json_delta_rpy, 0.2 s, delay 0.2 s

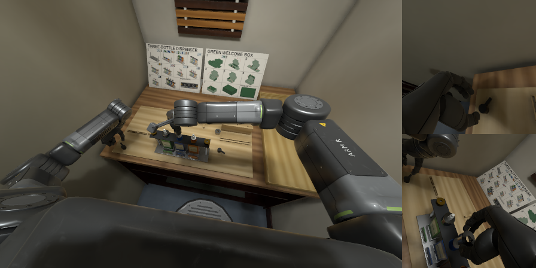R 402 173 212, 2 1 -100, 80 60 2, 27, tips 15 24 124, 24 65 125, 6 68 126, -10 43 56, -22 42 51. L 368 502 90, 0 0 -100, 50 -87 0, 36, tips 16 -22 124, 24 -73 126, 7 -72 126, -10 -41 66, -22 -39 59. Base. Camera 65 14 690, 56 8 -82, 15 -99 0

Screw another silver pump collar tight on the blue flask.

{"right": {"position": {"x": 0.4, "y": 0.2, "z": -9.6}, "grip": 0.12}}
